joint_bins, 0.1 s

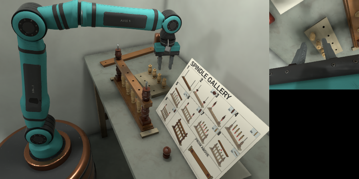R joints 1 7 92 0 82 -87, 726 -13 164, -1 -1 -100, -100 8 1, 42. Camera 413 -864 718, 15 78 -61, 98 -19 0

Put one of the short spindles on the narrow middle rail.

128 129 131 128 125 128 96
